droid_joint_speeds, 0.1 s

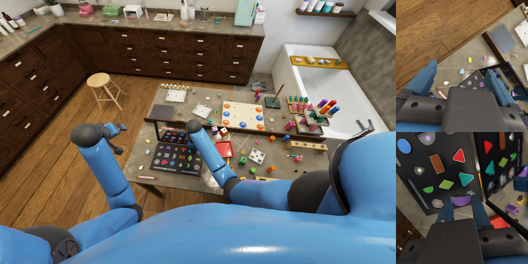R joints -22 11 95 0 -105 -43, 470 -61 91, 0 0 -100, 91 -42 0, 37. L joints 11 8 135 0 -108 15, 505 302 306, 55 11 -83, 41 -90 15, 94. Torso joints 802. Base. Camera 98 -13 864, 53 -10 -84, -18 -98 0

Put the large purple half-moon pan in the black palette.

[-0.50, 0.38, -0.71, 0.01, 0.32, -0.17, 0.66, 0.00, 0.00, 0.00, 0.00, 0.00, 0.00, 0.00, 0.000, 0.000, 0.000, 0.00]
